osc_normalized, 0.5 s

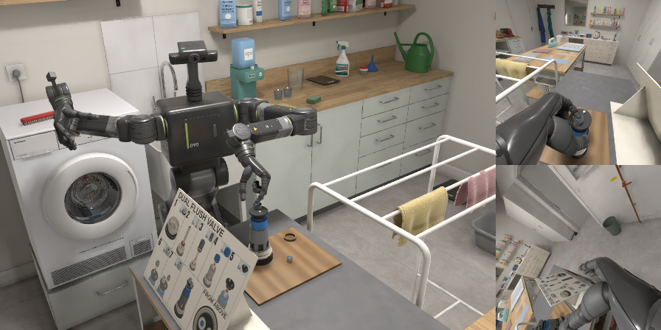R 249 -448 415, 72 66 -22, 56 -74 -37, 96, tips 15 -12 123, 21 106 124, 4 106 125, -13 107 122, -28 104 102. L 572 -21 215, 42 -49 -77, -77 -64 -2, 20, tips 15 -22 125, 16 -70 125, 7 -44 74, -10 -40 65, -21 -39 59. Base. Camera 1667 -505 902, -83 36 -43, 41 91 -3

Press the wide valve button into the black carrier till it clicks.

[0.006, -0.001, -0.002, 0.000, 0.000, 0.000, -1.00, 0.000, 0.000, 0.000, 0.000, 0.000, 0.000, 0.000, 0.000, 0.000, 0.000, 0.000, 0.000, 0.000, 0.000, 0.000, 0.002, 0.003, 0.082, 0.000, 0.000, 0.000, 0.57, 0.000, 0.000, 0.000, -0.010, -0.010, 0.002, 0.000, 0.000, 0.000, 0.000, 0.000, 0.000, 0.000, 0.000, 0.000, 0.000, 0.000, 0.000]
